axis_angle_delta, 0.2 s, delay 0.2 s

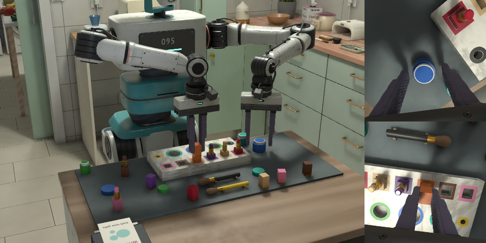R 444 -24 82, 1 0 -100, -1 -100 0, 21. L 405 221 42, 1 0 -100, -51 -86 0, 63. Base. Camera 1632 -548 698, -86 35 -38, 38 93 -1

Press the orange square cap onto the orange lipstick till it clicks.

right position: -0.1 -0.1 0.3; rotation: 0.06 0.99 0.16 0.6; gripper: 0.9
left position: 0.2 0.0 -0.1; rotation: -0.16 0.98 -0.09 0.2
base: 0.0 0.0 0.0
